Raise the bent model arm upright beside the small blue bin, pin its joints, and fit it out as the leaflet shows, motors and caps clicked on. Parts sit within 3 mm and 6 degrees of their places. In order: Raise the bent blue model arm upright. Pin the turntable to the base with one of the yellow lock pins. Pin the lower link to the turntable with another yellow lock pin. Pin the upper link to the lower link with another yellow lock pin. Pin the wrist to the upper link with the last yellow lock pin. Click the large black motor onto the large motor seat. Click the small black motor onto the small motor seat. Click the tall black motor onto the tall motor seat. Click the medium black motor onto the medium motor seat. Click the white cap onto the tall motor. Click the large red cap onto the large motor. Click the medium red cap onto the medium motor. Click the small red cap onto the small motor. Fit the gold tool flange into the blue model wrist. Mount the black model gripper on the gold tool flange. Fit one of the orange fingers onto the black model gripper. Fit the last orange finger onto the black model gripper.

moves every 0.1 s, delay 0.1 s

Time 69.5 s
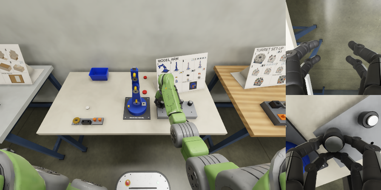C553 R530686370500600500587500450032t519477646i518525646m482505645r482496645e540626293 L346652268500600500501500400058t518537646i518463647m482463647r482537647e418611250 E500552

hold
hold
R501498498
hold
hold
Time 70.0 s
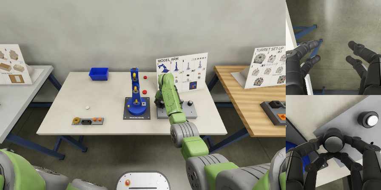C553 R530686370500600500587500450032t518477646i518525646m482505645r482496645e540626293 L346652268500600500501500400058t518537646i518463647m482463647r482537647e418611250 E500552

hold
R501488497501500499500
R499478494504499498500
R495479483514497494500
R490486471523494489500
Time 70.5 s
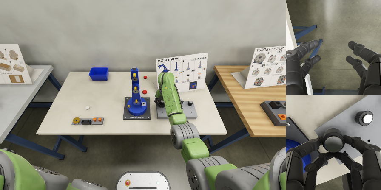C553 R530682369501600503587500450032t518477646i518525646m482505645r482496645e540627290 L346652268500600500501500400058t518537646i518463647m482463647r482537647e418611249 E500552

R486491465527493487500e498535427
R485493467528493487500e504530428
R482497470529493487500
R479499474529493489500
R475502477529492490500
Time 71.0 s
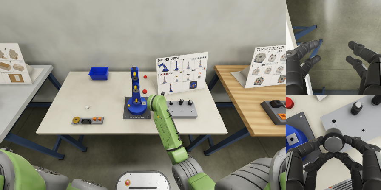C553 R525675356517588544592502460032t518477646i518525646m482505645r482496645e541640256 L347650269501600500501500400058t518537646i518463647m482463647r482537647e418610250 E500552

R472504478530491491500
R469506480531490492500
R467508483531489493500
R463509490530489493500
R461509497529488494500t501534483i499452471
